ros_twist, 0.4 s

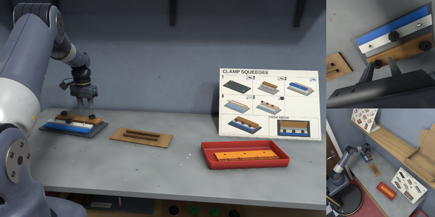R 670 117 81, 0 0 -100, 30 95 0, 42. Base. Camera -174 -291 458, 92 7 -38, 8 -100 1

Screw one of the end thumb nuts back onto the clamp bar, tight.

twist: {linear: {x: 0.019, y: -0.037, z: 0.000}, angular: {x: 0.00, y: 0.01, z: 1.01}}
gripper: {position: 0.042}
cmd_vel: {linear: {x: 0.000, y: 0.000}, angular: {z: 0.000}}
